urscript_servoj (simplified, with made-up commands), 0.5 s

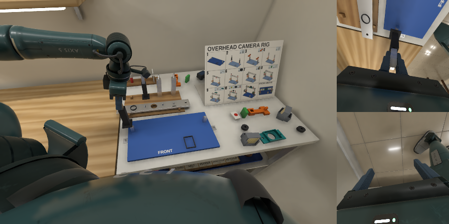R joints 18 39 -110 55 -158 15 -137, 137 -355 430, 0 -1 -100, -66 75 -1, 110. L joints 116 71 -122 122 -88 95 -6, 341 353 965, -15 20 -97, -81 -58 0, 15. Torso joints 402. Base. Head 26 49. Camera 100 34 1327, 60 29 -75, 44 -90 0
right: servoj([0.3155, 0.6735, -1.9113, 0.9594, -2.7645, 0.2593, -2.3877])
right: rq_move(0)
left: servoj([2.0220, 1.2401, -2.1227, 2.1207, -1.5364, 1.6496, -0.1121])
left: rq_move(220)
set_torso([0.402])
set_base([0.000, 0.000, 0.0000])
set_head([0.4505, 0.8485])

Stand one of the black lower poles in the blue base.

right: servoj([0.3101, 0.6707, -1.9020, 0.9535, -2.7633, 0.2600, -2.3949])
left: servoj([1.9999, 1.1919, -2.1174, 2.1210, -1.5302, 1.6334, -0.0762])
left: rq_move(255)
set_base([0.000, 0.000, -0.0001])
